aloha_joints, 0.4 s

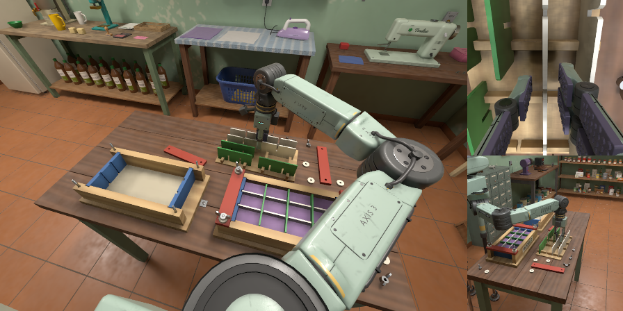R joints 42 95 -84 96 -84 95 -33, 754 60 64, 0 0 -100, 100 -5 0, 26. Torso joints 618. Base. Camera 233 21 546, 65 18 -74, 27 -96 0
[0.726, 1.666, -1.469, 1.667, -1.466, 1.660, -0.575, 0.22, 0.618, 0.000, 0.000, 0.000]

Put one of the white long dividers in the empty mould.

[0.727, 1.666, -1.469, 1.668, -1.466, 1.660, -0.575, 0.00, 0.618, 0.000, 0.000, 0.000]
